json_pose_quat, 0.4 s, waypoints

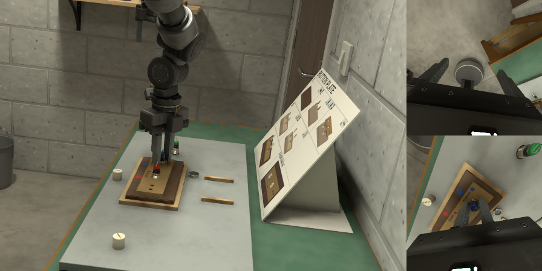R 328 -496 58, 0 -1 -100, 100 7 0, 23. L 650 55 221, 0 0 -100, 0 -100 0, 110. Base. Camera -313 -1330 498, 64 69 -34, 76 -64 11
{"right": {"position": [0.328, -0.496, 0.058], "rotation": [0.004, 0.680, 0.733, -0.001], "gripper": 0.023}, "left": {"position": [0.650, 0.055, 0.221], "rotation": [0.000, 1.000, 0.000, 0.000], "gripper": 0.110}, "base": [0.000, 0.000, 0.000]}

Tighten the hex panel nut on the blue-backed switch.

{"right": {"position": [0.328, -0.495, 0.051], "rotation": [-0.003, 0.936, 0.352, -0.001], "gripper": 0.013}, "left": {"position": [0.651, 0.054, 0.220]}}
